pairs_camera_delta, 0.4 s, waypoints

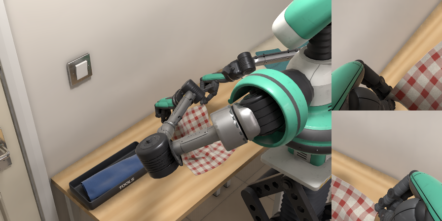R 142 -36 1820, -27 88 38, -77 -43 46, 0, tips 16 42 122, 26 47 125, 5 41 122, -10 43 56, -22 42 51. L 8 46 1717, -13 83 54, 61 50 -62, 0, tips 14 -40 125, 22 -50 125, 6 -48 125, -10 -43 56, -22 -42 51. Base. Camera 1227, -3 -78 -62

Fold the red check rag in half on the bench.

R: position x=-32 y=+11 z=+49 rotation rx=+5.4 ry=-2.9 rz=+1.4 thumb thumb_x=+2 thumb_y=+14 thumb_z=-7 index index_x=-6 index_y=-10 index_z=-4 middle middle_x=+0 middle_y=-4 middle_z=-3 ring ring_x=+0 ring_y=+0 ring_z=+0 little little_x=+0 little_y=+0 little_z=+0 | L: position x=-32 y=+10 z=+49 rotation rx=+4.7 ry=-0.5 rz=+3.1 thumb thumb_x=+4 thumb_y=-22 thumb_z=-9 index index_x=-2 index_y=+11 index_z=-5 middle middle_x=-1 middle_y=+7 middle_z=-4 ring ring_x=+0 ring_y=+0 ring_z=+0 little little_x=+0 little_y=+0 little_z=+0
